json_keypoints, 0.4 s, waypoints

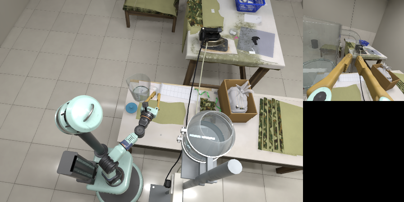R 254 406 571, 25 97 -3, 97 -25 -6, 9. Camera 284 -98 1486, -5 45 -89, 99 13 1
{"arm": {"points": [224.3, 289.6, 575.2, 240.1, 409.4, 572.3, 268.5, 402.0, 570.6]}}

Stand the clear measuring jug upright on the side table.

{"arm": {"points": [225.9, 287.2, 431.6, 225.6, 407.6, 427.7, 245.5, 405.9, 426.4]}}
